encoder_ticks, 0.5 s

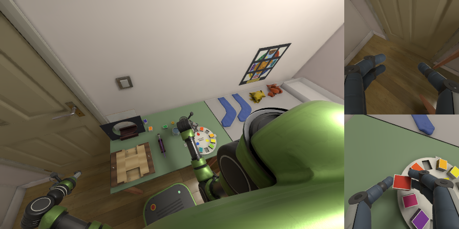R joints 6 -9 115 -21 -62 142, 470 -396 860, 2 -71 -71, -95 -23 20, 28, tips 0 -23 145, 12 20 146, -12 23 147. L joints 44 -12 121 43 -86 53, 451 447 881, 59 39 -71, 37 -91 -19, 61, tips 0 40 146, 12 -38 147, -12 -38 147. Torso joints 612. Base. Camera 100 -32 1610, 55 -27 -79, -43 -90 0
2117,1945,3352,1805,1338,3667,28,0,-23,145,12,20,146,-12,23,147,2549,1909,3423,2543,1068,2656,61,0,40,146,12,-38,147,-12,-38,147,612,0,0,2048

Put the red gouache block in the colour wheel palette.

2124,1948,3294,1708,1337,3808,13,0,-20,144,12,20,146,-12,19,146,2549,1909,3423,2543,1068,2656,61,0,40,146,12,-38,147,-12,-38,147,612,0,0,2048
